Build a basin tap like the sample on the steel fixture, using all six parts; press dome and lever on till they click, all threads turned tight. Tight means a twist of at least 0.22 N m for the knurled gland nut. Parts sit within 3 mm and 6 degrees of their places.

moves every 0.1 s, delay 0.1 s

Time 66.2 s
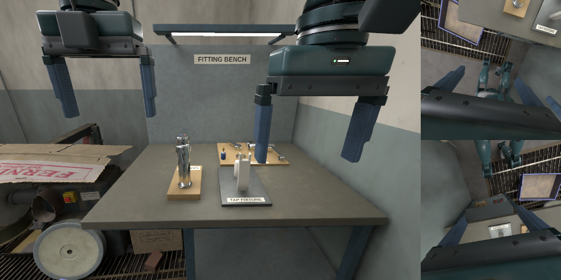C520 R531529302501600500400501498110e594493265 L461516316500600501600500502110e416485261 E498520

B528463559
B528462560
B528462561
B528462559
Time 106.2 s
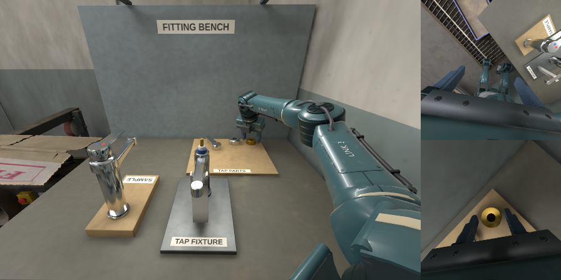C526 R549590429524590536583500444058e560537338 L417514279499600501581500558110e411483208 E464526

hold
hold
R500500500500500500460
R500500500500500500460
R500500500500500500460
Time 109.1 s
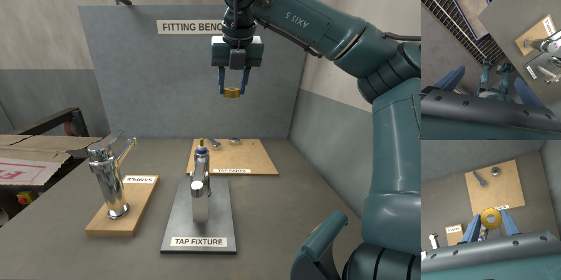C526 R513524367501590544600499499044e575510322 L417514279499600501581500558110e411483208 E464526

R474509452499490500500
R474516454499491500500e496494498
R477528460499491500500e498498500
R482535469499491501500e501505503
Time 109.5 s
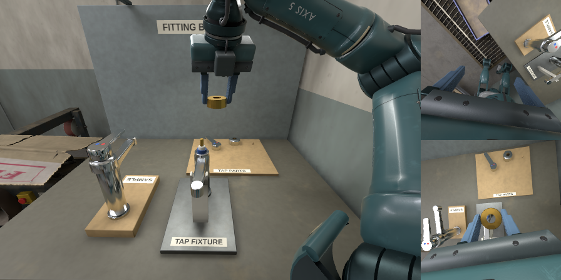C526 R502527347495590543599499513044e574508321 L417514279499600501581500558110e411483208 E464526

R489535481499493501500e503509505
R495528492499495500500
R498516498
hold
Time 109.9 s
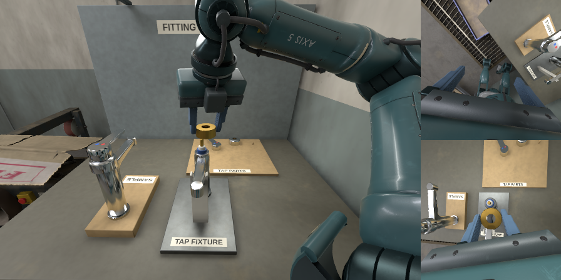C526 R496541338491590542597499523044e574510322 L417514279499600501581500558110e411483208 E464526

R500500500
hold
R499500501
R497500510
R495500519
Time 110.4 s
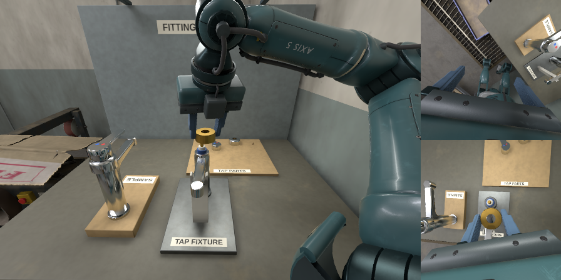C526 R496542338490590541597499524044e574511323 L417514279499600501581500558110e411483208 E464526

R494503523
R494508521
R496514513
R499519505
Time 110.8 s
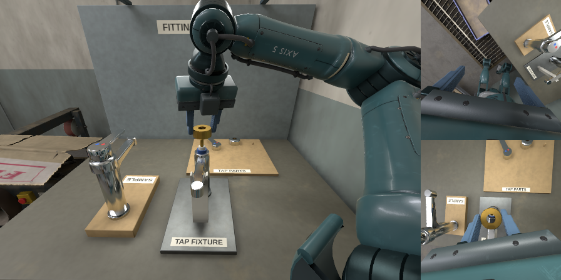C526 R494544347491591541597499524044e573512325 L417514279499600501581500558110e411483208 E464526

R500522501
R500522500500500501500
R500519499e504506501
R500514500e503503500
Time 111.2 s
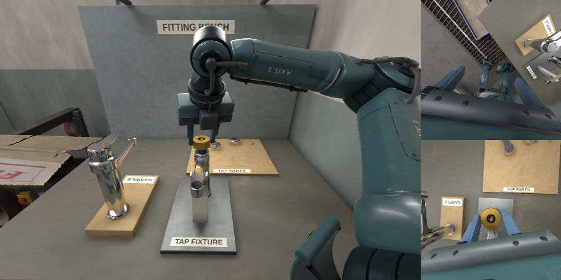C526 R494551348490590542597499524044e573516326 L417514279499600501581500558110e411483208 E464526

R500506500
hold
hold
R500501499500500500511
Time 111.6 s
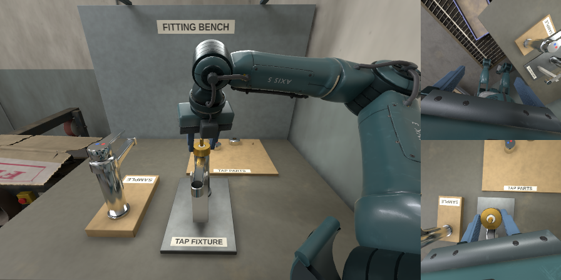C526 R494556348490590542597500524044e574517326 L417514279499600501581500558110e411483208 E464526

hold
hold
hold
R500500500498500499500
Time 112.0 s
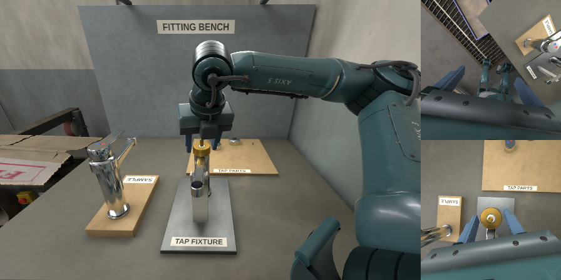C526 R494556348490590542597500524055e574517326 L417514279499600501581500558110e411483208 E464526

R500500500495500499500
R500500499492500498500
R500500499488500497500
R500501499486500496500
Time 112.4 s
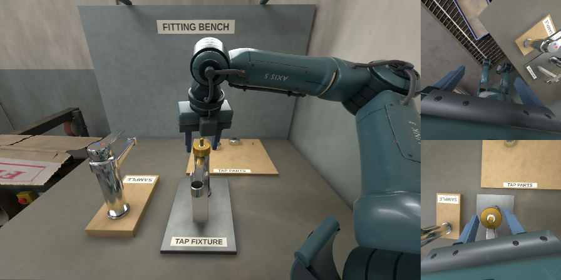C526 R494556348492594534597500524055e573517327 L417514279499600501581500558110e411483208 E464526

R500501498485500496500
R500500498485499496500
R500500498485500496500
R500500498487500497500
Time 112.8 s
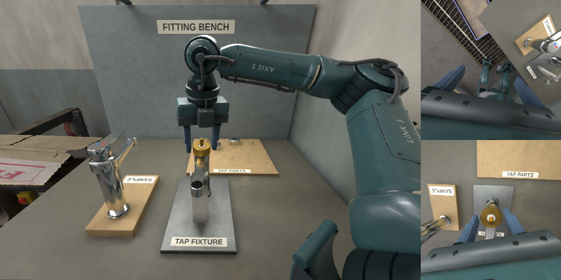C526 R494557347496599515597500524055e569517329 L417514279499600501581500558110e411483208 E464526

R501500499491500498500
R501500500494489498500
R500500500498471499500e497501502
R500500500500455500500
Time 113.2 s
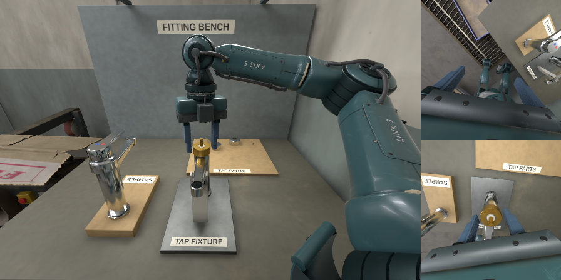C526 R494557347500600499594500535055e566517330 L417514279499600501581500558110e411483208 E464526

R501500500501447500500
R501501500501444500500
R500500500501443501500e499505502
R500500500500443500500
